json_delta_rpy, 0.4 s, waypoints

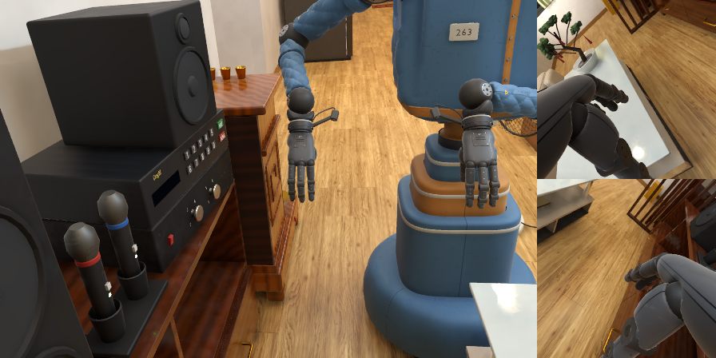R 304 -436 674, 0 0 -100, 100 0 0, 96, tips 17 -13 122, 29 106 123, 6 107 125, -18 107 121. L 360 -56 689, 0 0 -100, -100 0 0, 96, tips 17 13 122, 29 -106 123, 6 -107 125, -18 -107 121. Camera 1349 -323 1226, -88 -18 -45, -16 98 -10

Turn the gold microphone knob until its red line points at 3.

{"right": {"position": {"x": 0.2, "y": 0.4, "z": -55.9}, "rotation": {"roll": 0.0, "pitch": -0.1, "yaw": 0.0}}, "left": {"position": {"x": 0.6, "y": 0.9, "z": -55.2}, "rotation": {"roll": 0.0, "pitch": -0.1, "yaw": 0.0}}}
